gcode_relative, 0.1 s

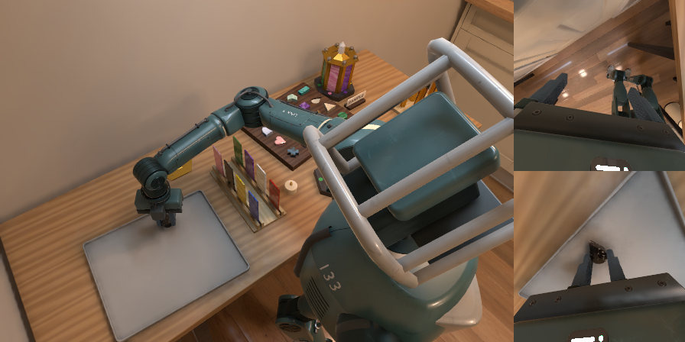R 505 -214 25, 1 0 -100, -99 -13 -1, 27. L 311 362 233, 0 0 -100, 0 -100 0, 110. Base. Camera 208 295 922, 6 -62 -78, -99 -10 0

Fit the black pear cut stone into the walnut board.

T1 G91 G1 X0.0 Y0.0 Z9.0 A0.0 B0.0 C0.0 S0.0
